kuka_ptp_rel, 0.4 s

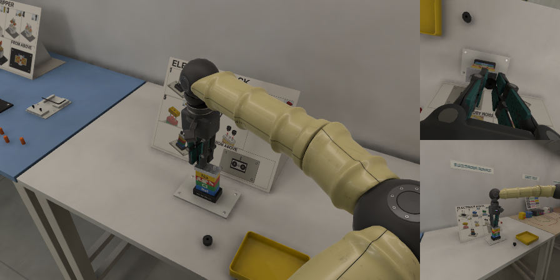R joints 107 26 79 97 105 85 -109, 736 19 144, 0 0 -100, 2 100 0, 20. Torso joints 580. Base. Camera 200 -351 744, 65 41 -64, 54 -84 1

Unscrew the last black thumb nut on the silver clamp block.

PTP_REL {A1 1.34, A2 -0.20, A3 -1.21, A4 -0.10, A5 1.24, A6 -0.71, A7 15.23}
GRIP(34.0)
